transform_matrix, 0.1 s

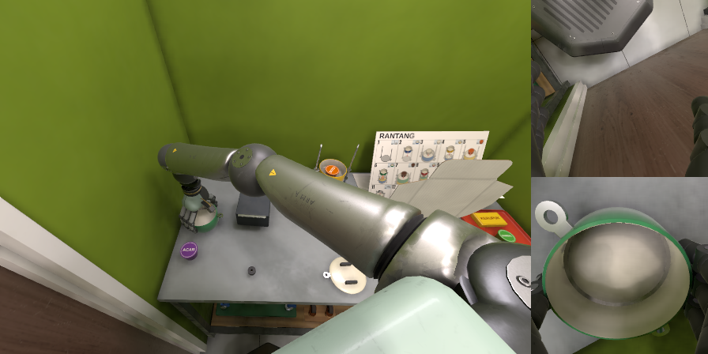R 642 -4 859, 0 0 -100, -51 86 0, 107, tips 0 -66 145, 23 55 147, 0 60 147, -23 55 147. L 163 198 754, -22 -1 -98, -56 82 12, 126, tips 0 76 145, 23 -74 147, 0 -74 147, -23 -74 147. Base. Head -24 46. Camera 127 -32 1541, 63 -29 -72, -41 -91 0
right matrix: -0.862 -0.506 -0.001 0.642 -0.506 0.862 0.004 -0.004 -0.001 0.004 -1.000 0.859; gripper: 0.107; thumb: 0.000 -0.066 0.145; index: 0.023 0.055 0.147; middle: 0.000 0.060 0.147; ring: -0.023 0.055 0.147
left matrix: -0.799 -0.561 -0.218 0.163 -0.574 0.819 -0.006 0.198 0.182 0.121 -0.976 0.754; gripper: 0.126; thumb: 0.000 0.076 0.145; index: 0.023 -0.074 0.147; middle: 0.000 -0.074 0.147; ring: -0.023 -0.074 0.147
base: 0.000 0.000 0.000
head: -0.422 0.800

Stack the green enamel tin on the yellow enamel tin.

right matrix: -0.863 -0.506 0.002 0.643 -0.506 0.863 0.002 -0.008 -0.002 0.001 -1.000 0.888; gripper: 0.092; thumb: 0.000 -0.052 0.148; index: 0.023 0.045 0.148; middle: 0.000 0.047 0.148; ring: -0.023 0.047 0.148
left matrix: -0.799 -0.561 -0.218 0.163 -0.574 0.819 -0.004 0.198 0.181 0.122 -0.976 0.755
head: -0.420 0.800
